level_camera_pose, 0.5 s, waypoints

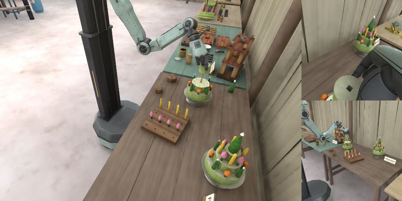R 354 549 967, 38 93 -1, 1 -1 -100, 39, tips 19 15 149, 19 93 150, 8 54 76, -14 52 68. Base. Camera 847, 2 66 75, 100 -2 0
R588637492538593499501499400039t500500500i500500500m500500500r500500500 B500500500

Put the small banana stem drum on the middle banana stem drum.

R589641492538592500501500400023t500517498i502484498m500500501
